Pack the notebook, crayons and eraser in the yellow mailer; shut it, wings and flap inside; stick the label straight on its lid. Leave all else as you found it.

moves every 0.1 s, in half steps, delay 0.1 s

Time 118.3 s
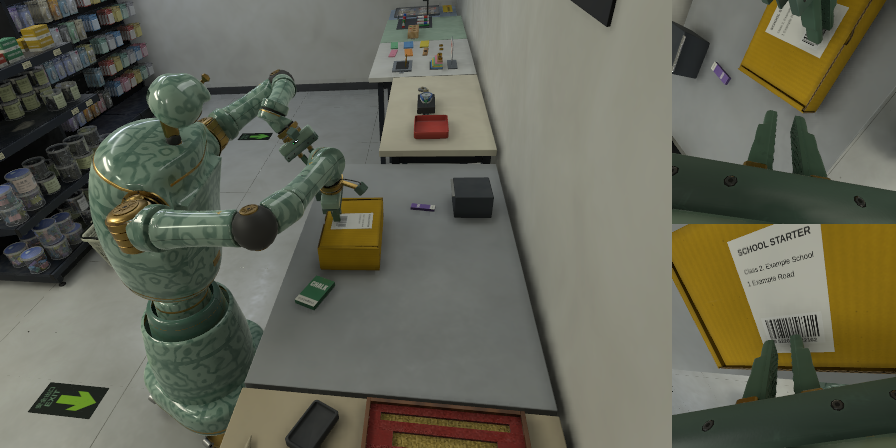C535 R483679518504595532488533406030e445628438 L475659549555581478416552482016e442617632

R466436440 L497498499
R460448427
R456456424
R459464432
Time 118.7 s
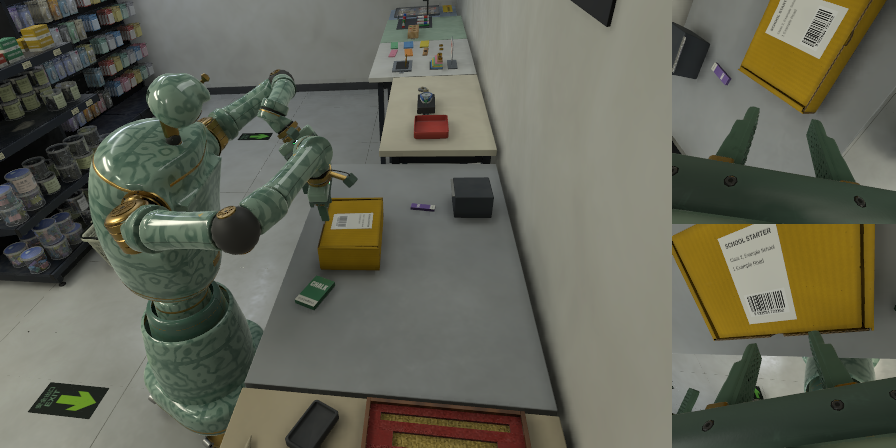C535 R475665503504594532488533406050e437620423 L475659549555581478417552482050e442617632

R468470445
R483482470
R494494489
hold
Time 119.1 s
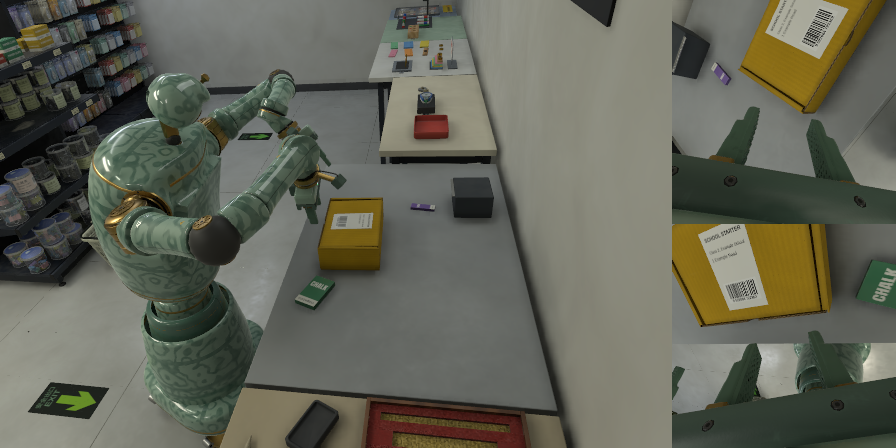C535 R471661495504595532488533406050e432619416 L475659549555581478417552482050e442617632

hold
hold
hold
hold
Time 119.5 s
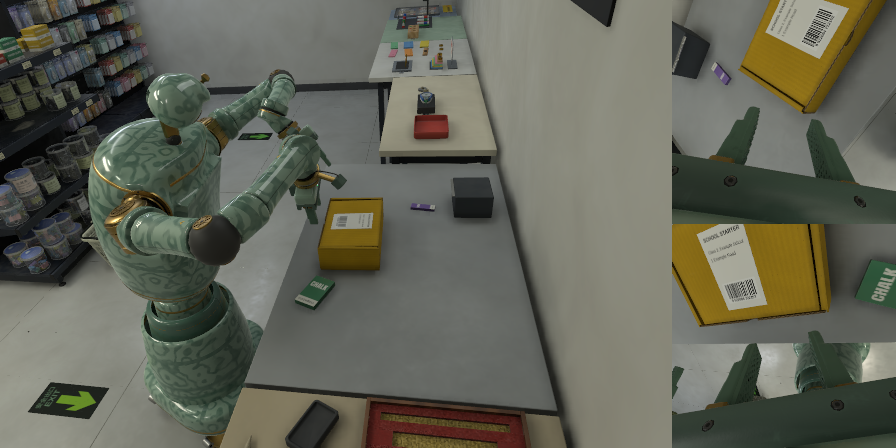C535 R471661495504595532488532406050e432619416 L475659549555581478417552482050e442617632

hold
hold
hold
hold
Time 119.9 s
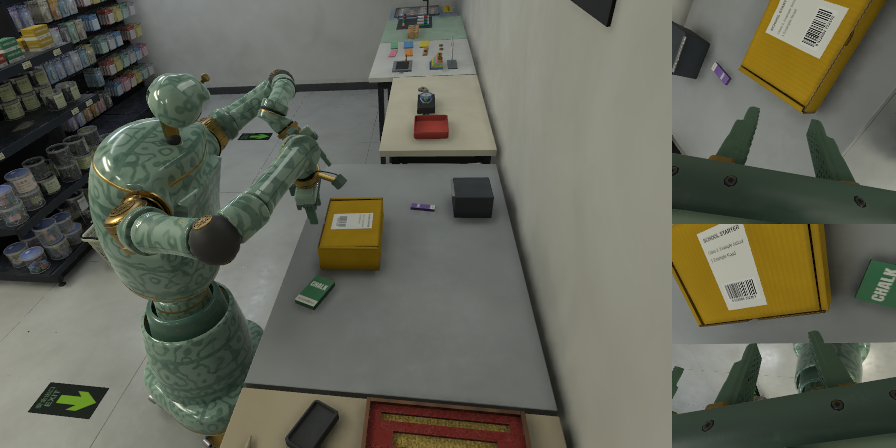C535 R471661495504595532488532406050e432619416 L475659549555581478417552482050e442617632

done
